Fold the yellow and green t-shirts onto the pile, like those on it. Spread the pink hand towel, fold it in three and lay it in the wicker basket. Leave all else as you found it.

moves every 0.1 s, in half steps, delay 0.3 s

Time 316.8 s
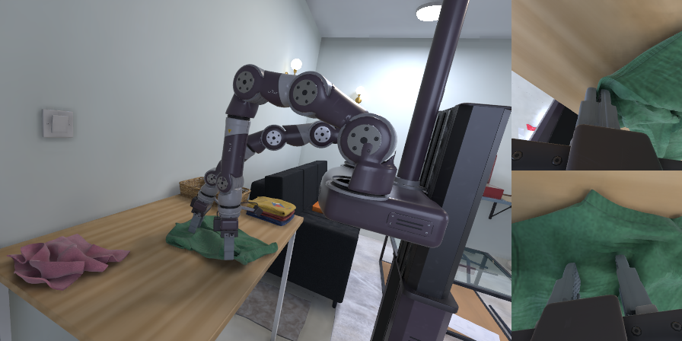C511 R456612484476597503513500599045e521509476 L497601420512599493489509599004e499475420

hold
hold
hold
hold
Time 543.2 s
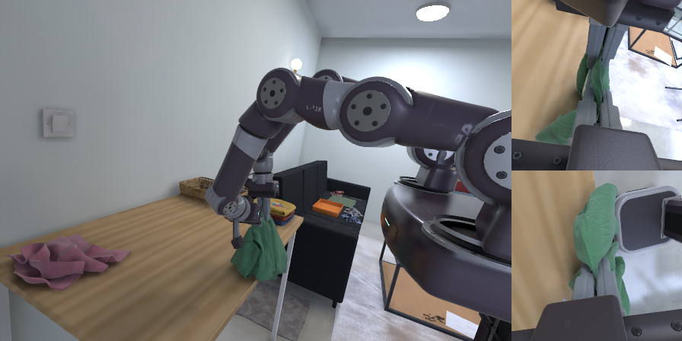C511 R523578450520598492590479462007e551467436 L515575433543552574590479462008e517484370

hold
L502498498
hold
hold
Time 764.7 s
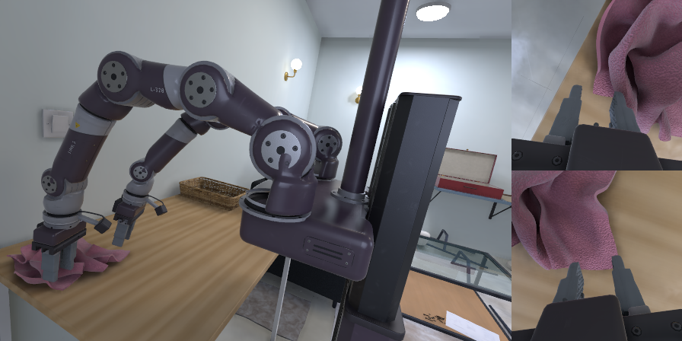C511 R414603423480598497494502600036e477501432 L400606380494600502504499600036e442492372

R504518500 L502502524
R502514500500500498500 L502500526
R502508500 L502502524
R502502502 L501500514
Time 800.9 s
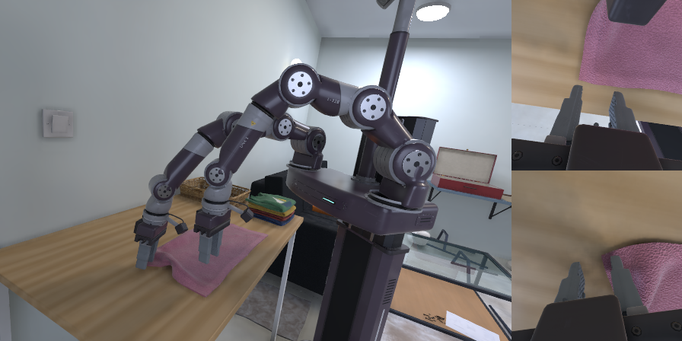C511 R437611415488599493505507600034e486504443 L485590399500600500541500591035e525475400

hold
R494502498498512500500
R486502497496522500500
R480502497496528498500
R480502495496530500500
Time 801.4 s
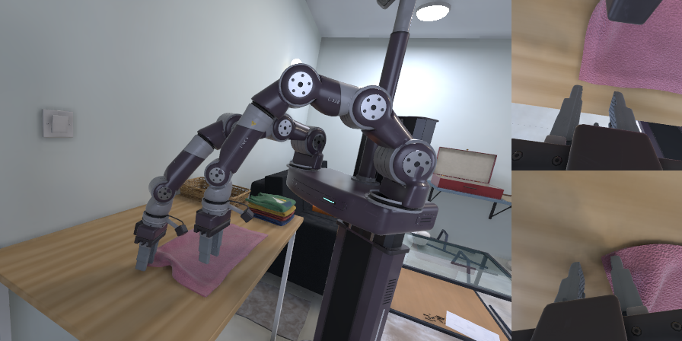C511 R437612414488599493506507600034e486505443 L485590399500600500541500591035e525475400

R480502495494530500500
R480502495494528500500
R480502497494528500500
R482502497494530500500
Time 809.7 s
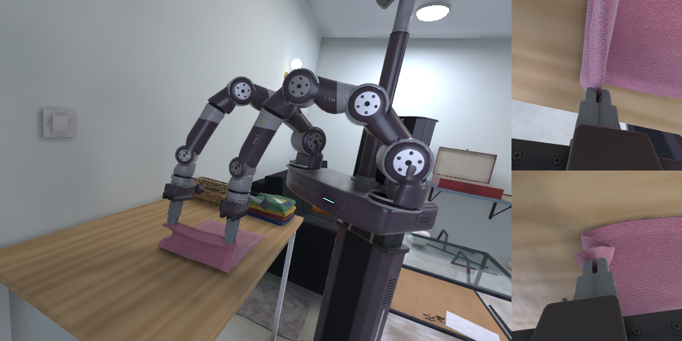C511 R446592449491599486538516591004e487475466 L497592429496600492539509592005e531473422

R519528541496500504500 L521530538
R518532535496500506500 L520532534498500502500
R516536529496500506500 L516538527
R512538523496500504500 L513540521498500500500
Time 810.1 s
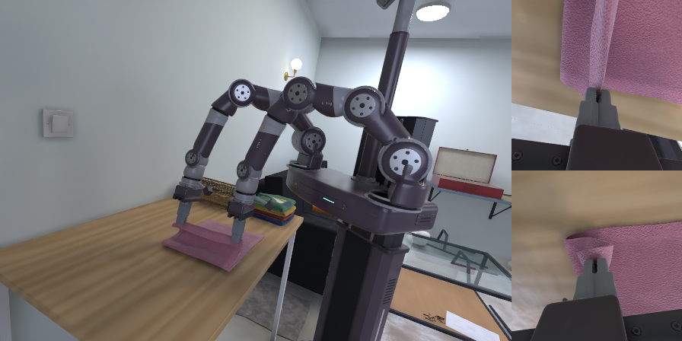C511 R450596458489598483538519590004e487476471 L501596437495599490539511592005e533476428

R509540517496500504500 L509542515496500502500
R505538510496500504500 L507540509
R504524504498500504500 L506526502
L504510498
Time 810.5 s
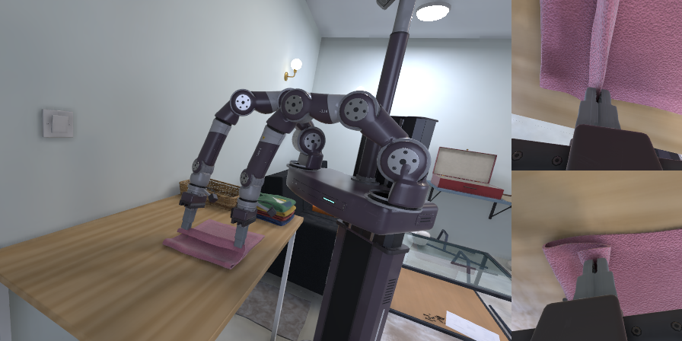C511 R453605464487597480538524589004e489485478 L503605443495599488539513591005e533485435

hold
hold
R500496500490500505500 L502496500496500502500
R500492502481500509500 L502492500492500503500
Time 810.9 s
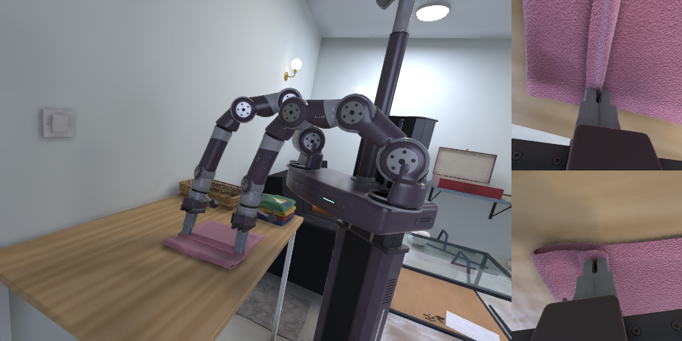C511 R453608465485597479538525589004e490489479 L504608444494599488539514591005e533488436

R502488502477500510500e526510532 L504488502488500503500
R502486502479500511500 L504488500488500505500
R500492500485500507500 L504492500492500503500
hold
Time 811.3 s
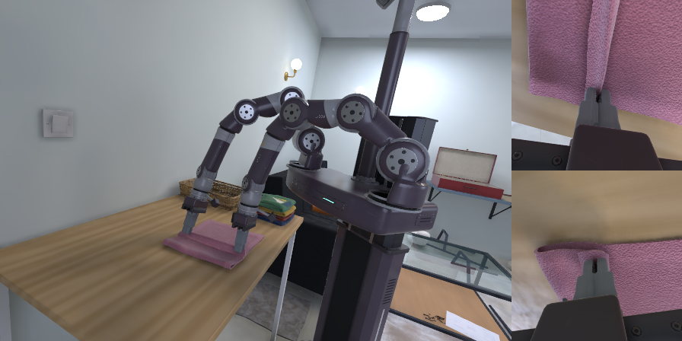C511 R453607465481593469536536586004e494491483 L504607444493598483539518590005e534488438

L502500498
hold
R502496500
R502496500500500500540 L504498498500500500540
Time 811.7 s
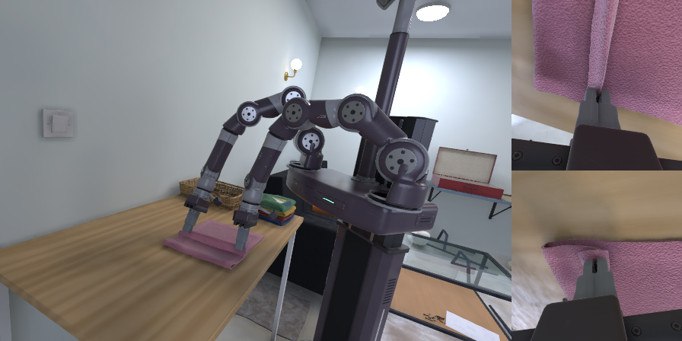C511 R453607465479590463535542583004e496492485 L504607444491598480538522590005e535488439

R502496502500500500540 L504496500500500500540
R506496502500500500540 L504494504500500500524
R507494509502500500500 L505492508502500500500
R511492515504500498500 L509492515504500498500
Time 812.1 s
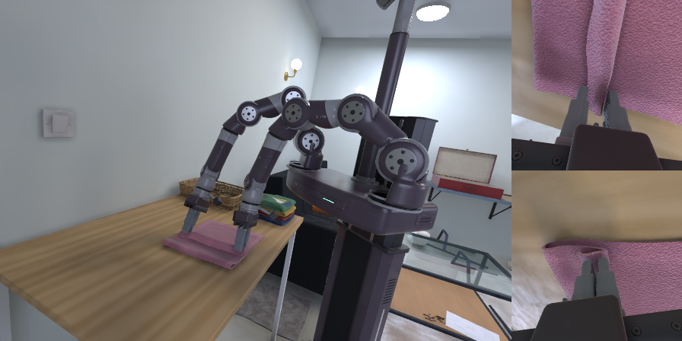C511 R453606465479590463535542583036e496492485 L504606444491598480538522590045e535488439

R513486521510500497500 L513488521508500497500
R514480525517500493500 L514482525512500495500
R513466521523500490500 L510466523517500493500
R509452515529500488500 L509452515519500491500
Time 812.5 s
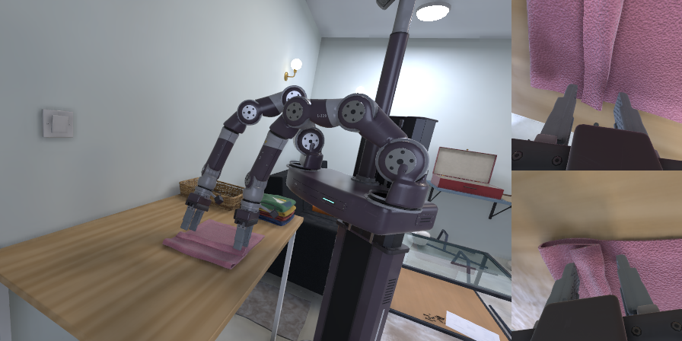C511 R454605468480592466536539585046e496489486 L505605447493598482539519590046e536486440

R502436502531500486500 L504436504521500491500
R498428494529500488500 L500428496519500493500
R501448492519500491500 L500448494510500495500
R504478496508500497500 L502476496504500496500
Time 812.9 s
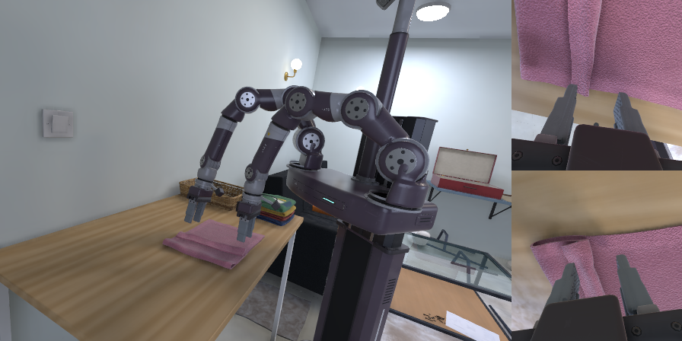C511 R456596472488598484538520590046e490475481 L507596451498600495539506592046e536477436

R504496500
hold
hold
hold
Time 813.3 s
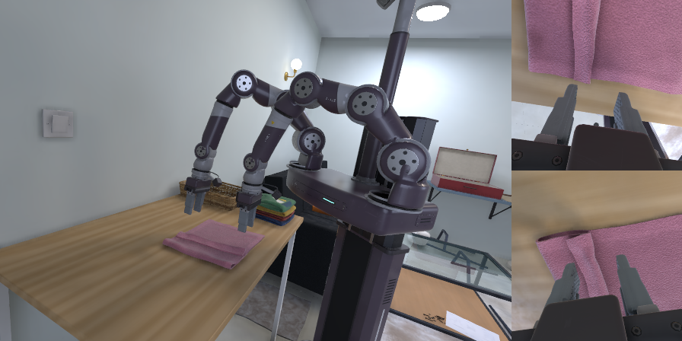C511 R456589471491599492539511592046e488468477 L507589450500600500540500592046e537471433

L502500496
R502498496 L502500494
hold
hold
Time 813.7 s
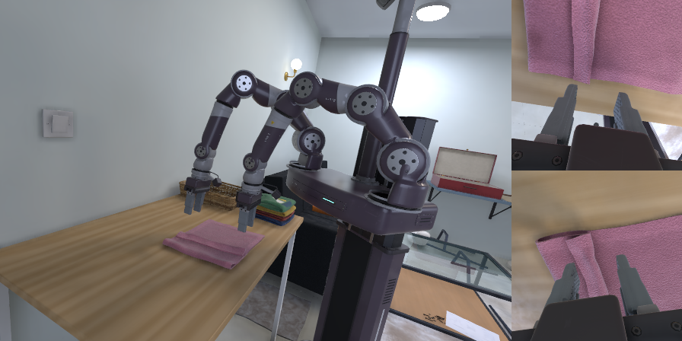C511 R455589471491599492539511592046e488468477 L506589450500600500539500592046e537471433

hold
R507514486506500494520 L492514495502500500504
R510530475513500487500 L483530491504500498500
R508540469517500485500 L477540486506500496500
R506540468517500487500 L477542484508500499500
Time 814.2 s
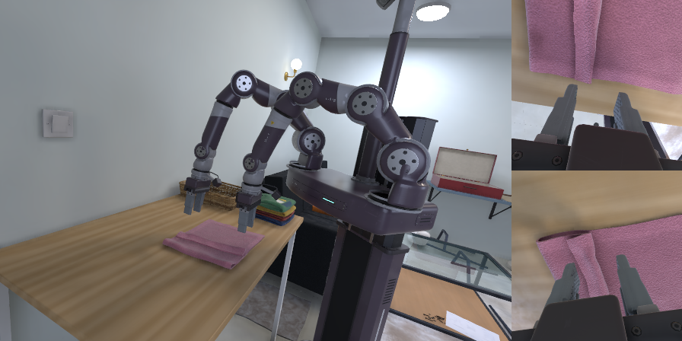C511 R455589471492599492539510592046e487469476 L506590450500600500539500592046e536472432

R499554464511500493500 L483556481
R493568461 L489568479502500500500
R494564473 L497562488
R499546492 L500544496
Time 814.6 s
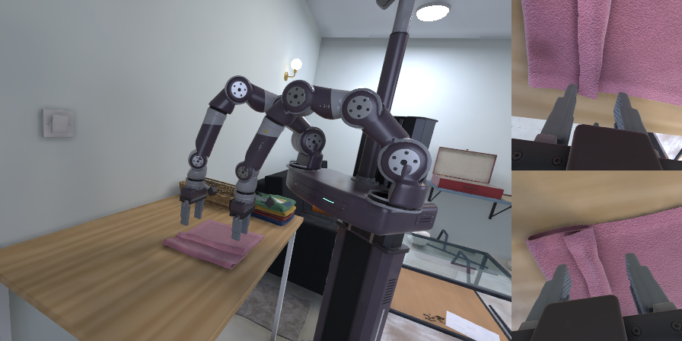C511 R456598464502600504539496592066e483479466 L501599447502600505539495592050e530481430

R505524510 L505522508
R513508521 L511508517
R516500527500500500500 L513500521
R514498527 L513500521
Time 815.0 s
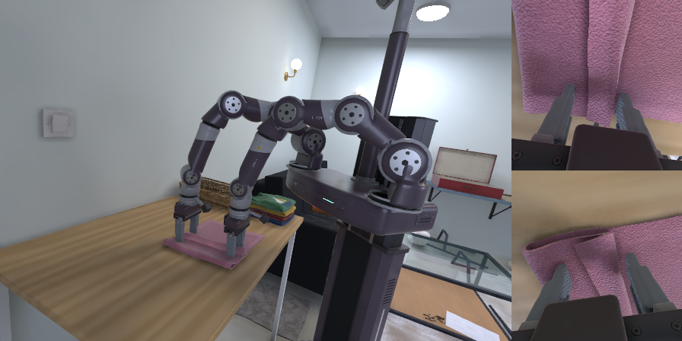C511 R455610460502600505539495592066e480488464 L500610445503600505539494592050e528490430

R514500529 L510498523
R514500527 L511498521
R511500517 L507498513
R506498506502500500497 L506500504
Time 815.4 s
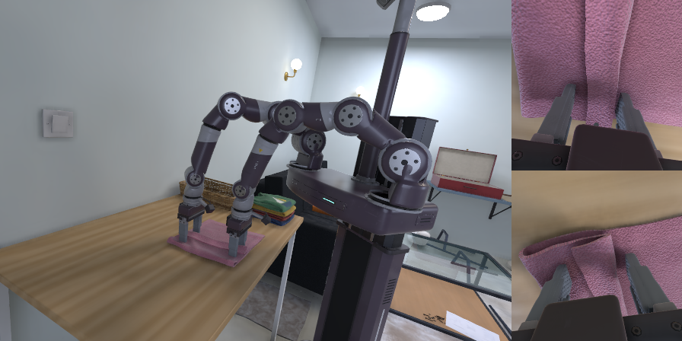C511 R457611466502600504539495592067e480487468 L503611449502600505539495592050e529491433

R502498500502500500509
hold
hold
hold
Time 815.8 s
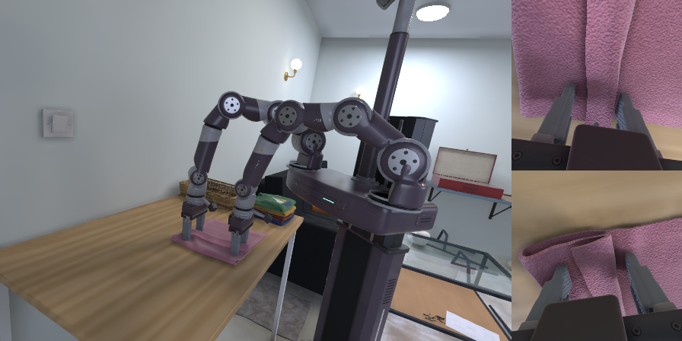C511 R459611469502600504539495592064e480487469 L503611451502600505539495592050e530491434

hold
hold
L502498500
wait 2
L502500500
hold
L502498500
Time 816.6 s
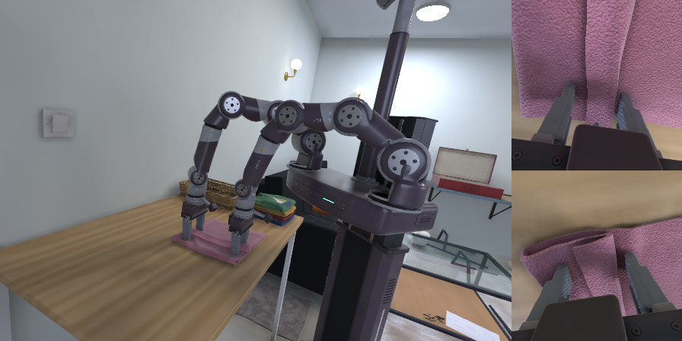C511 R459611469502600505539495592065e480487469 L503611452502600505539495592050e530491434

R502496498 L502494500
R502494500 L502492502
R505494508 L506494506
R509496517 L507496513
R513498521 L509498517
R514498523 L511498519
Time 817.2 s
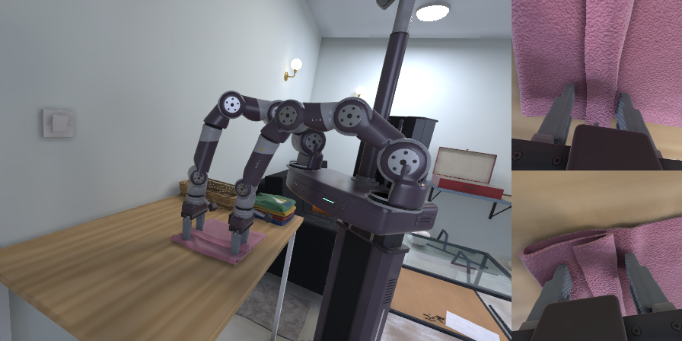C511 R459610469502600505539495592066e480487469 L503610452502600505539495592050e530490434

R512498523 L513498517
R511498519 L511498517
R507498513
hold
